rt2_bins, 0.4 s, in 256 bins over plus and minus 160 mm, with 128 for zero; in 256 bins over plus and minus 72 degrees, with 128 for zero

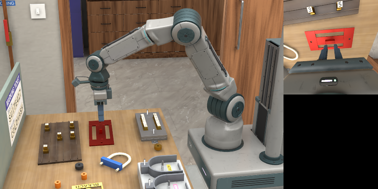R 536 -63 70, -1 -1 -100, 0 -100 1, 21. Base. Camera 578 1313 737, -13 -91 -39, -99 14 0

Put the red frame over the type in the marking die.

0 130 129 124 128 128 128 206 128 128 128
